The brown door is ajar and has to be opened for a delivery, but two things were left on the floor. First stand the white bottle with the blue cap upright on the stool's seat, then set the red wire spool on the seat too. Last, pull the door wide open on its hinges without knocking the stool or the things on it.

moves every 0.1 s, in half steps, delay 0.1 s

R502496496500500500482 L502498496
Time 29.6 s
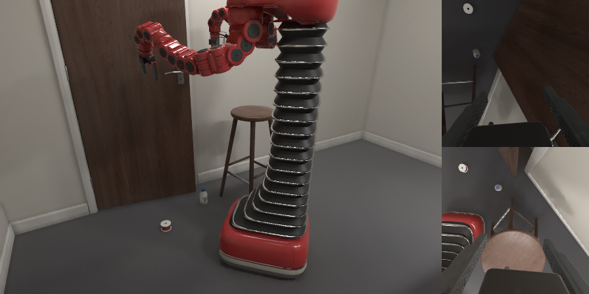C524 R489562769500600500529500596080e528500739 L400568658493587549421465551080e441528598

R495498502499500506500 L492496483503500503500
R487502510497500516500 L475492463506500507500
R476506520495500526500e520534524 L452486435510500511500
R468508528493500536500 L434482410514502517500
R461514535492502544500 L424480389515502522500
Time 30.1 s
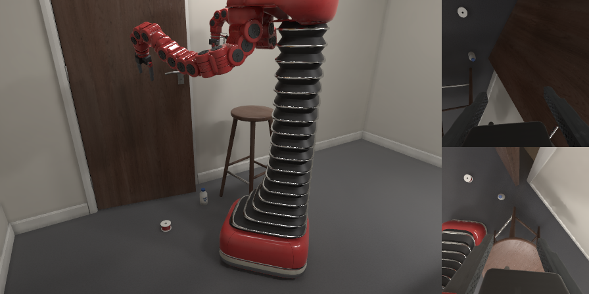C524 R486563772489599498528505596062e529502741 L394567651489584553423459549080e441529594

R457518538491502551500 L422480374516500524500e484524406
R454524541494502554500 L426478365510498526500e491508396
R453530543495502557500 L431476357508498527500e498508394
R452542540498504556500 L443476351502496529500e500512409
R452558540499506556500 L447480346500494530500e511512409
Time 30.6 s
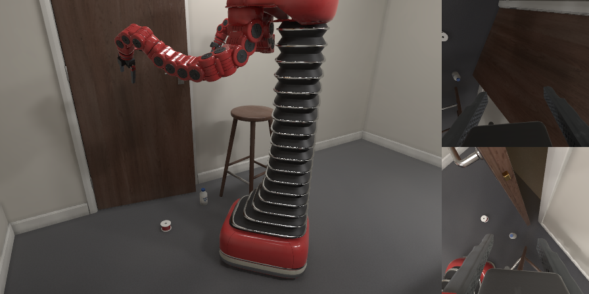C524 R476569781453588491524522595062e537518748 L377562622473576560433441545080e438533573

R452580531503508554500 L456482346494492528500e515506415
R454598526506510551500 L462486342491492526500
R457614514508512543500 L469482340486492527500e515506426
R461628505510516537500 L474486338483490525500e521500426
R465636491513518530500 L481484337478488525500e522496435
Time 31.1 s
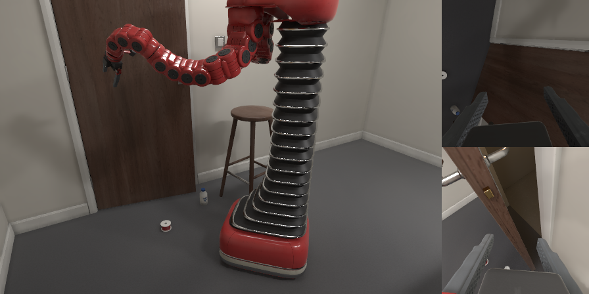C524 R465589787423564496519529594062e540547747 L368559587454571553445430545080e441535554

R470640478515520522500 L487484333476488525500
R476638465513522515500 L494484334473488521500e525498443
R479640452511522509500 L500486334470486520500e523494447
R485634439512524503500 L509486334469486517500
R491630426510524498500 L516484333467484516500
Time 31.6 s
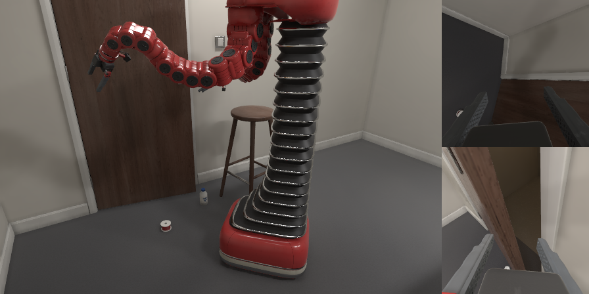C524 R459621781416553513529524593062e531577727 L366556550437570534452431555080e447535540

R498622414509526493500 L524482334464484513500e525494458
R505616402509526489500 L532482337463482510500e524492465
R515604391508526486500 L542482339461482505500
R521594382509524484500 L548480340461482505500e519496467
R528582379507524483500 L555480343460482502500e522494470
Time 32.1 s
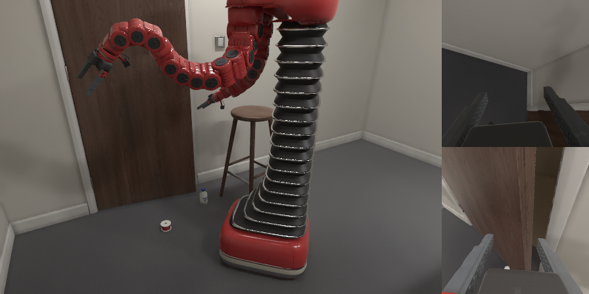C524 R459647760424556531547516587062e518595694 L372552513429570506450444566080e452534531

R535572374507524483500 L563478344459482500500e523494473
R538562373505524483500 L570476349458480497500e517494477
R541554376505522483500 L574476351457480494500e518494478
R539544390505518483500 L579476353457480492500
R536532411504514486500 L584474358458480491500
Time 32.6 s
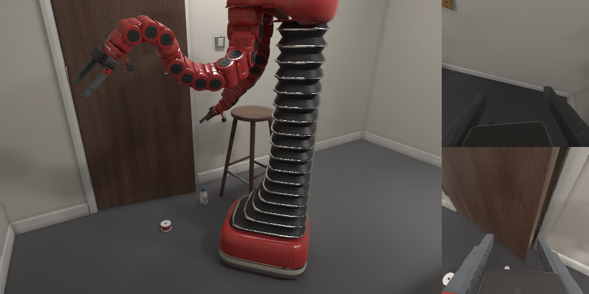C524 R467662732437563546562505578062e512598658 L387548478432568473440468573080e458533524

R526520441504510491500 L586474363458478491500
R513510471 L584474371461478490500
R504502491501504498500 L577476387465482491500
L566478409470484494500
L546484439478490495500
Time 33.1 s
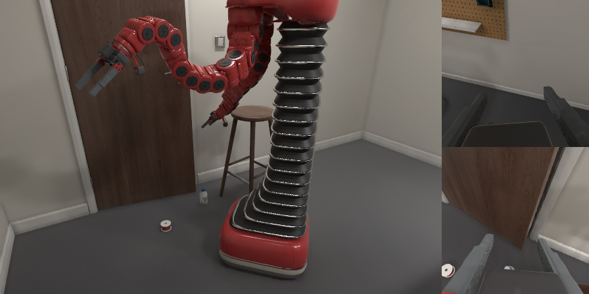C524 R471665721444565550566500575062e513596644 L405543448442561445428494569080e462535517

L524492471488494497500
hold
hold
L501496503
hold
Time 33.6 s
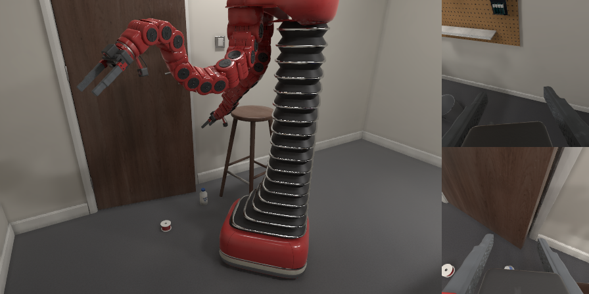C524 R471665721444566551567500574062e512596644 L409542442446558439425500567080e463537515

hold
hold
R503498503 L506494502
hold
hold
R502498501
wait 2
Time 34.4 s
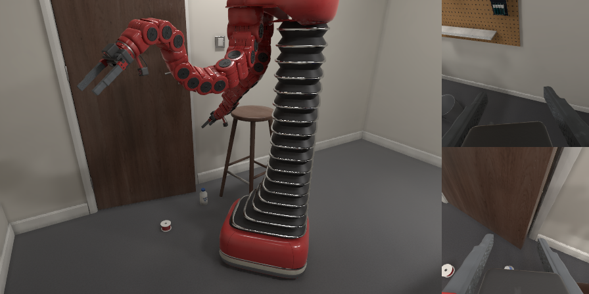C524 R471665722444566551567500574062e512596644 L409541442446558439425500567080e463536515

R502500501
R502506501e499506502 L503502503e500504504
R502512501e499514502 L503510503e500512504
R502520501e498522499 L504520502e499522502
R502528501e498530499 L502528501e500532500
R502536501e498538499 L502534501e500538500
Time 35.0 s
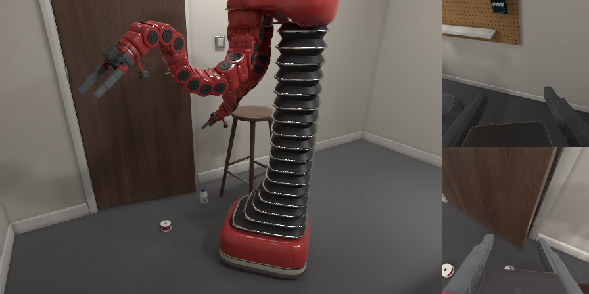C524 R471667722444566551567500574062e512598644 L409543443446558439425500566080e463538516

R502544501e500546500 L502542501e500546500
R502552501e502552501 L504548502e499552502
R502558501e506558502 L503556503e498558504
R502554501e504554502 L501552503e498554504
R500548500e500550500 L502546501e499548502
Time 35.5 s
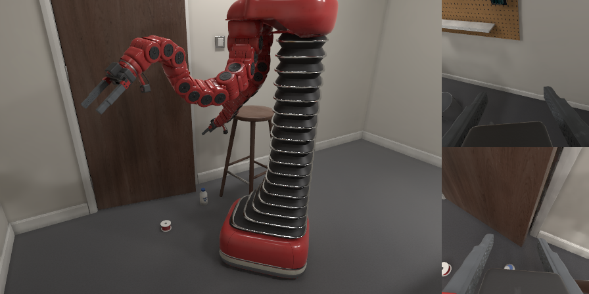C524 R471679722444566551567500574062e513609644 L409556443446558439425500567080e463549516

R500546500e497548501 L504544500e500548500
R500548500e499548502 L504546500e500550500
R502542501e499544502 L501540503e499544502
R502540501e500542500 L502538501e500542500
R502538501e498542499 L504536502e500542500
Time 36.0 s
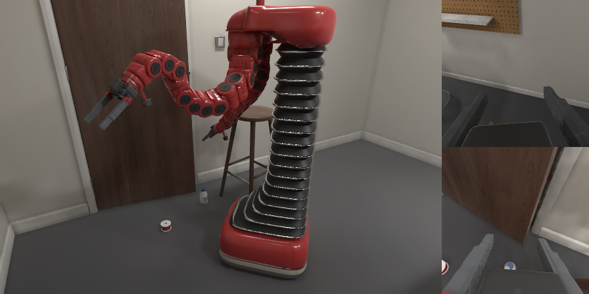C524 R471690722444566551567500574062e513620644 L409566443446558439425500567080e463560516

R502544501e498546499 L504542502e500548500
R502548501e499550502 L504546502e499550502
R502546501e499548502 L502544501e500548500
R502548501e502548501 L502546501e499548502
R502544501e500546500 L504542502e499544502
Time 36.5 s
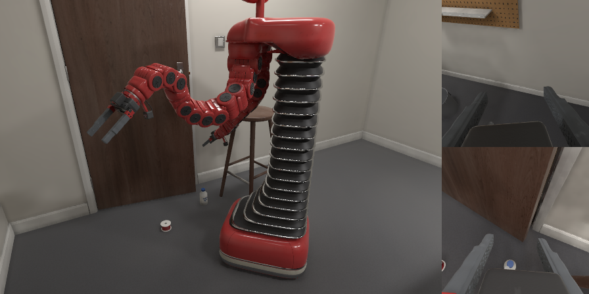C524 R471700722444566551567500574062e513630644 L409577443446558439425500567080e463570516

R502544501e500546500 L504542502e500546500
R502542501e497546501 L504540502e500546500
R500544500e497546501 L502542501e500546500
R500546500e500546500 L502544501e500546500
R500542500e500544500 L502540501e500544500
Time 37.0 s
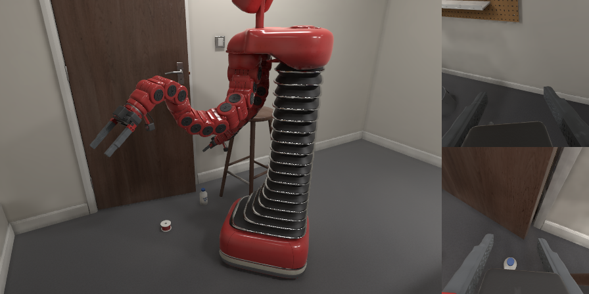C524 R471711722444566551567500574062e513640644 L409587443446558439425500566080e463581516

R502542501e500544500 L501540503e500544500
R502544501e497546501 L501540503e500546500
R502548501e499550502 L504546502e500552500
R502548501e500550500 L502546501e500550500
R500546500e500548500 L502546501e500550500
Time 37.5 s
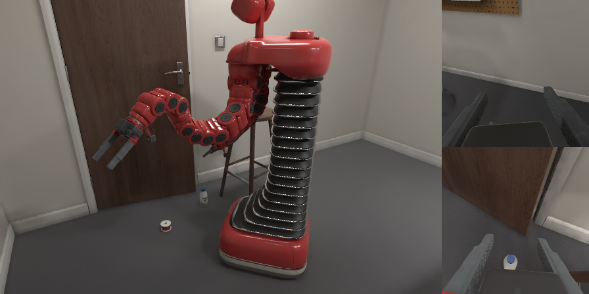C524 R471721722444566551567500574062e513651644 L409598443446558439425500567080e463591516

R500544500e500546500 L504542502e500546500
R500542500e499544502 L504540502e499546502
R502542501e499544502 L502540501e499544502
R502542501e499544502 L502540501e500544500
R502542501e498544499 L502540501e500544500
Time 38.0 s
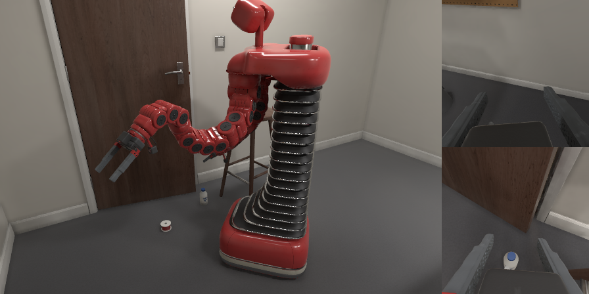C524 R471732722444566551567500574062e513661644 L409608443446558439425500567080e463601516

R502546501e500548500 L504544502e500548500
R500546500e500548500 L502544501e500548500
R500546500e500546500 L502544501e500546500
R500542500e499544502 L502540501e500544500
R502542501e499544502 L504540502e500544500
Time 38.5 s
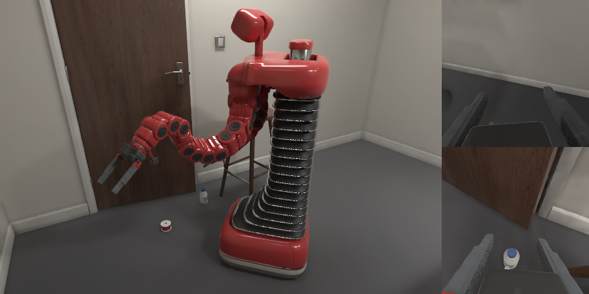C524 R471742722444566551567500574062e513672644 L409618443446558439425500567080e463612516

R502542501e500544500 L502540501e500544500
R502542501e500546500 L502540501e500544500
R500544500e500546500 L502542501e500546500
R500544500e497546501 L501542503e500546500
R500540500e496542500 L501538503e500544500
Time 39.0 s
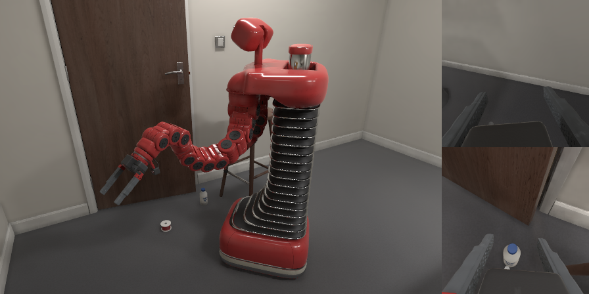C524 R471752722444566551567500574062e513682644 L409628443446558439425500566080e463622516

R502532501e494534499 L502530501e499536497
R502522501e496526500 L502520501e499526497
R502514501e498516499 L502512501
hold
hold
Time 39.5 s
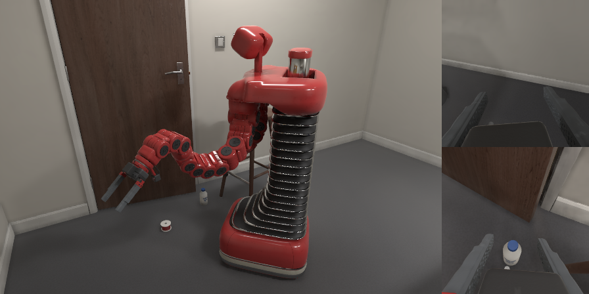C524 R471758722444566551567500574062e512689644 L409634443446558439425500567080e463629515

hold
R500502500
R500510500e500510500 L502506501e499510502
R502522501e500524500 L502520501e499524502
R502538501e500540500 L502538501e499540502
R502552501e504554502 L502552501e499554502
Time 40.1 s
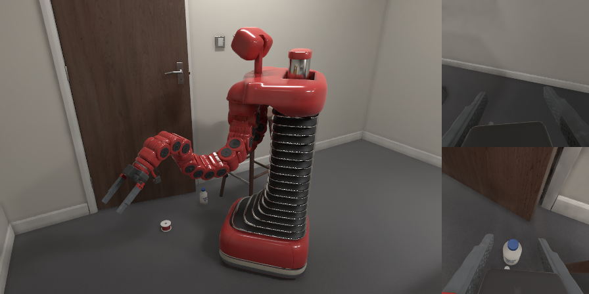C524 R471761722444566551567500574062e512691644 L409637443446558439425500567080e463631515

R500558500e506558502 L502556501e500558504
R500552500e504552502 L501548503e498552504
R500544500e500546500 L502540501e499544502
R500544500e500546500 L502542501e500546500
R500544500e498546499 L504542500e500546500
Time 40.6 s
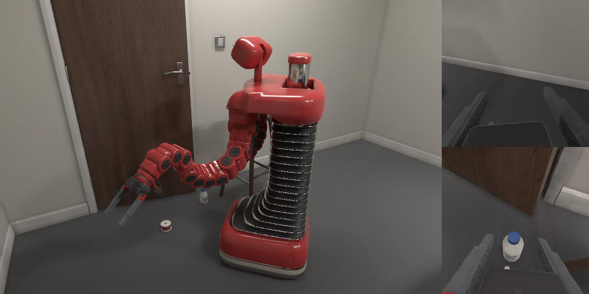C524 R471773722444566551567500574062e513702644 L409649443446558439425500567080e463642516

R500546500e500548500 L502546501e500550500
R502546501e499548502 L502544501e499548502
R502546501e500546500 L502544501e499546502
R500542500e497544501 L502540501e500544500
R500538500e496542498 L502536501e500542500
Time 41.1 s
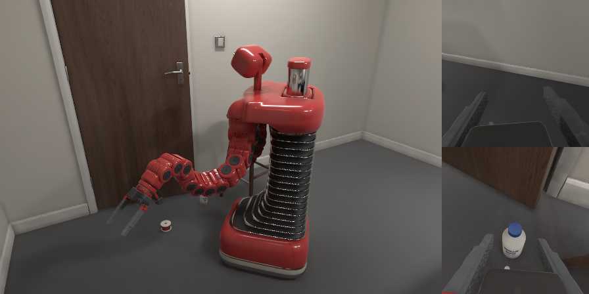C524 R471782722444566551567500574062e513713644 L409659443446558439425500567080e463653516

R500530500e494534499 L502528501e499536497
hold
hold
L502498501
hold
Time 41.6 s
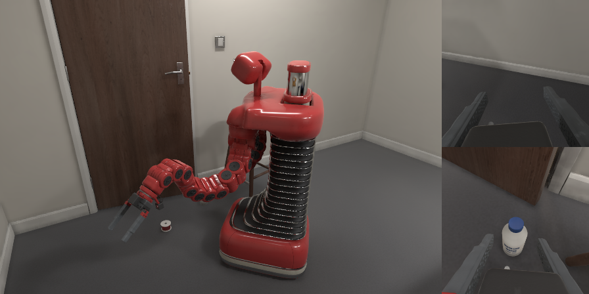C524 R471788722444566551567500575062e512719644 L409664443446558439425500567080e463659515

hold
hold
R489510510
R477522523
R465534535
R460540542500498500500
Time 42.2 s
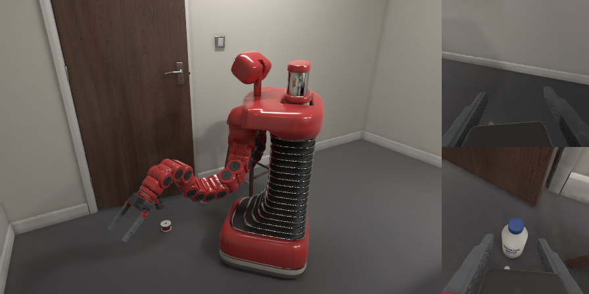C524 R469790723444566551567500574062e512720646 L409664443446558439425500567080e463659515

R460542537
R465538535
R470532528
R474528524
R480522520
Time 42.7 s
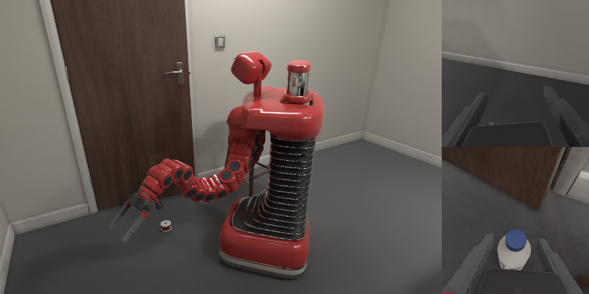C524 R460799731444565550566499575062e512727657 L409664443446558439425500567080e463659515

R485520513
R492510509
hold
hold
hold
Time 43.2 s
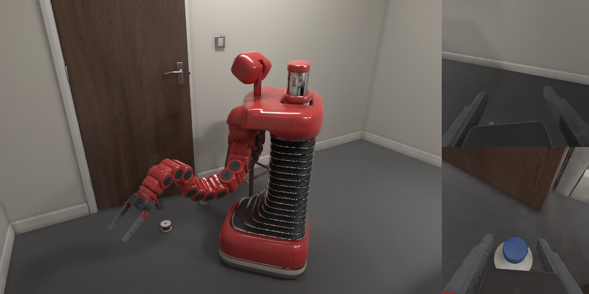C524 R457803735444566550566500575062e513730663 L409665443446558439425500567080e463659515

R500498500499500502460
R500498500499500502460
R500498500500500500460
R500500500500500500460
R500500500500500500460
R500500500500500500490
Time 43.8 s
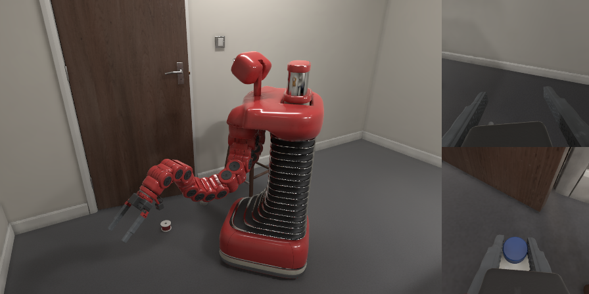C524 R457803735443565550566500575031e513730663 L409665443446558439425500567080e463659515

R500494500500500500490
R500486500500500500490
R503470499
R505456493e475470476
R510448491
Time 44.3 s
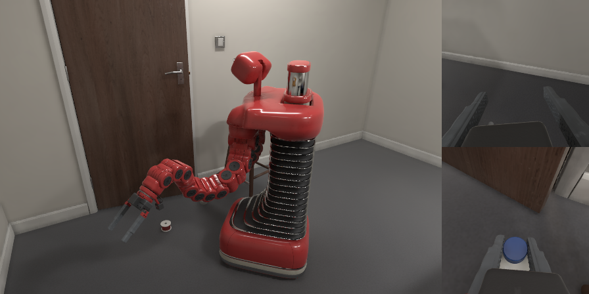C524 R457800734443566550566500575031e512728662 L409664443446558439425500567080e463659515

R513448495
R508462492
hold
R501492498
hold
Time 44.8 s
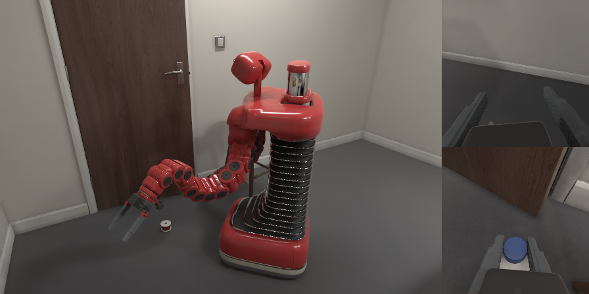C524 R459792733444566550566500575031e508722657 L409665443446558439425500567080e463660515

hold
hold
R500496500 L502496501
R500490500 L502490501
R500484500e497484501 L502482501e499486502
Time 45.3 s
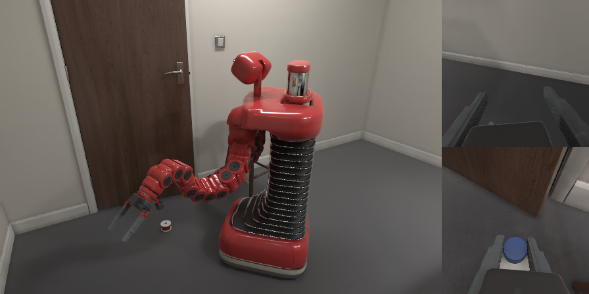C524 R460792733443565550566500575031e508722656 L409664443446558439425500567080e463660515

R502476501e499476502 L502474501e501478503
R502468501e501468503 L502466501e501470503
R500460500e500462500 L502460501e499464502
R500452500e500454500 L502452501e499456502
R500446500e500448500 L502446501e499448502
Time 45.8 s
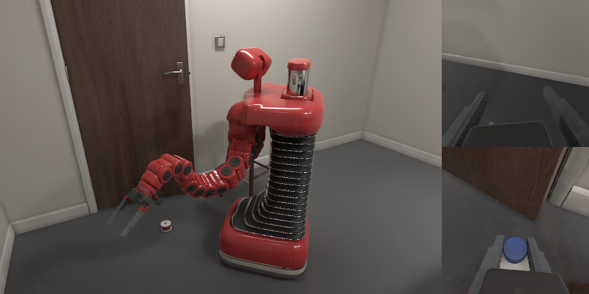C524 R459785733443565550566500575031e507716657 L409658443446558439425500567080e463654515

R500440500e498442499 L502438501e500442500
R500434500e496438498 L502432501e501438498
R503432499e496438498 L502430501e499438497
R502438501e498444499 L502438501e500444500
R502446501e500448500 L502444501e500448500
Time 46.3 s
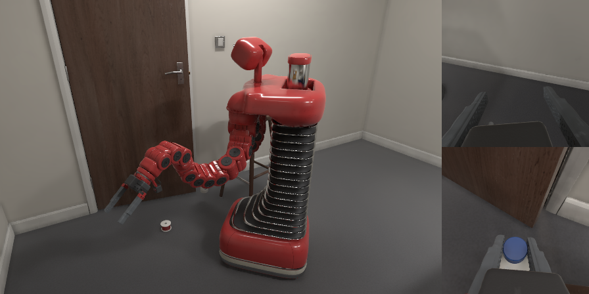C524 R460772732443566550566500575031e507703656 L409644443446558439425500567080e463641515

R499446502e500448500 L502444501e500448500
R500444500e500446500 L502442501e500446500
R500442500e500446500 L502442501e499446502
R502444501e500446500 L502442501e499448502
R502446501e502450501 L502444501e499450502
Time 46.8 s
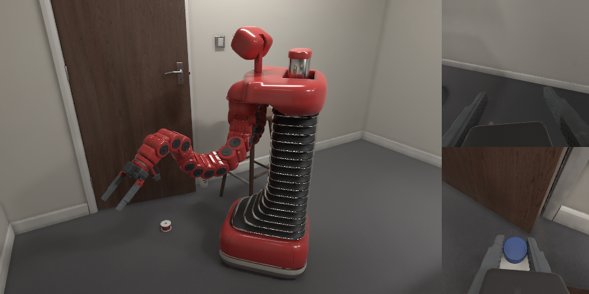C524 R459760733443566550566500575031e507691656 L409632443446558439425500567080e463629515

R502446501e500448500 L502444501e499448502
R500444500e500446500 L502444501e500448500
R500444500e500448500 L504444502e499448502
R500444500e500446500 L504444502e499448502
R502444501e500446500 L502442501e500446500
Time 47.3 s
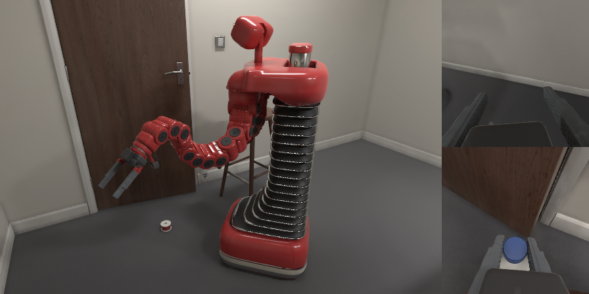C524 R459748733443566550566500575031e507679656 L409620443446558439425500567080e463617515

R502444501e500446500 L502444501e500448500
R502444501e500446500 L502444501e500448500
R500446500e500448500 L502446501e499450502
R500446500e500448500 L502444501e499448502
R502444501e500448500 L502442501e500448500
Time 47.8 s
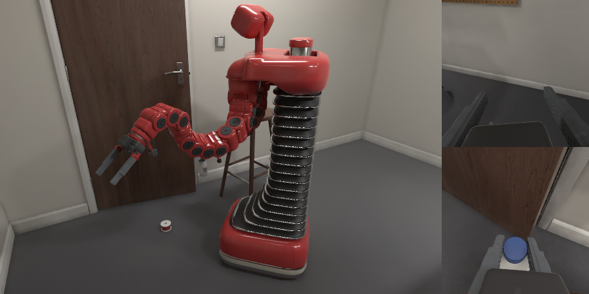C524 R459736733443565550566500575031e507667656 L409608443446558439425500567080e463605515

R503446499e500448500 L504444502e500450500
R503446499e500448500 L504446502e499450502
R500446500e500448500 L502446501e499450502
R502446501e499448502 L502446501e499448502
R502444501e499448502 L502444501e500446500
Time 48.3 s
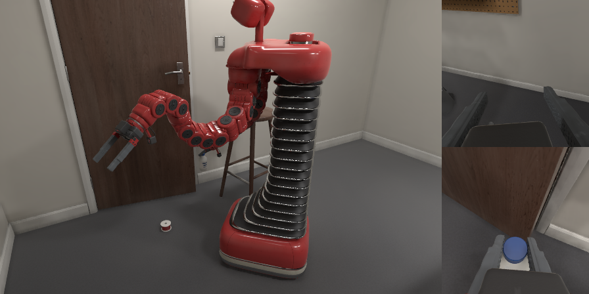C524 R459724733443565550566500575031e507655656 L409597443446558439425500567080e463593515

R502446501e500448500 L504444502e499448502
R502446501e500448500 L504444502e500448500
R500446500e500450500 L502444501e500450500
R502448501e500450500 L502446501e500450500
R502448501e500450500 L502446501e499452502
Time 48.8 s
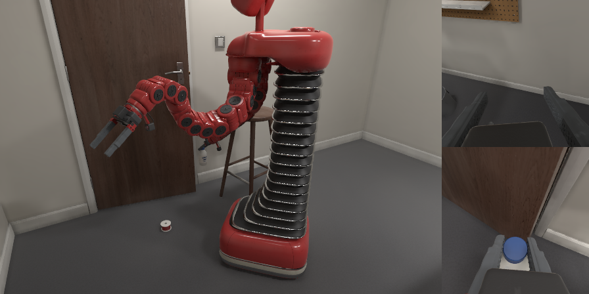C524 R459712733443566550566500575031e507643656 L409585443446558439425500567080e463581515

R502448501e500450500 L504446502e499450502
R502446501e500448500 L502446501e499450502
R500448500e502450501 L502448501e499452502
R502454501e503454503 L502454501e498456504
R502462501e503462503 L504462502e500462504
